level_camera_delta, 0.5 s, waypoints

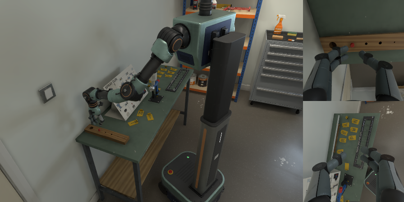R 247 609 1705, -20 86 47, 94 29 -15, 33, tips 0 -26 145, 12 25 147, -12 24 147. L -391 883 1034, 1 100 0, 87 -1 -50, 25, tips 0 22 145, 12 -20 146, -12 -20 147. Base. Camera 979, -2 57 82, 100 3 0

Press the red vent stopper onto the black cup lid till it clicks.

R500500500500500500501t500500500i500500500m500500499 L500515500500500500501t500500500i500500500m500500500 B500500500
